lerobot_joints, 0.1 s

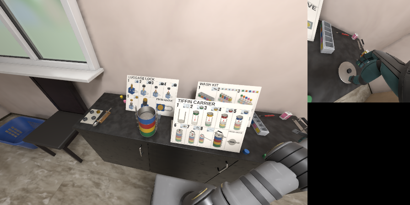R joints 54 42 -11 64 24 34 -24, 402 -529 142, 7 -8 -99, 63 -77 10, 40, tips 13 13 104, 18 65 106, 4 66 105. Torso joints 499. Base. Head 10 42. Camera 22 170 654, 74 13 -66, 17 -98 0
{"j1.pos": 53.7, "j2.pos": 42.2, "j3.pos": -11.0, "j4.pos": 63.6, "j5.pos": 24.4, "j6.pos": 33.8, "j7.pos": -24.0, "grip.pos": 49, "thumb_x.pos": 12.8, "thumb_y.pos": 13.2, "thumb_z.pos": 104.5, "index_x.pos": 18.1, "index_y.pos": 65.4, "index_z.pos": 105.5, "middle_x.pos": 3.7, "middle_y.pos": 65.7, "middle_z.pos": 105.5, "t1.pos": 499.4, "forward.pos": 0.0, "left.pos": 0.0, "turn_left.pos": 0.0, "pan.pos": 10.0, "tilt.pos": 41.6}

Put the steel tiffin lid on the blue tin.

{"j1.pos": 53.7, "j2.pos": 42.1, "j3.pos": -11.0, "j4.pos": 63.8, "j5.pos": 24.4, "j6.pos": 33.7, "j7.pos": -24.0, "grip.pos": 49, "thumb_x.pos": 12.9, "thumb_y.pos": 12.6, "thumb_z.pos": 104.5, "index_x.pos": 18.1, "index_y.pos": 65.4, "index_z.pos": 105.5, "middle_x.pos": 3.9, "middle_y.pos": 65.1, "middle_z.pos": 105.0, "t1.pos": 499.4, "forward.pos": 13.8, "left.pos": -38.2, "turn_left.pos": 0.0, "pan.pos": 9.9, "tilt.pos": 41.6}
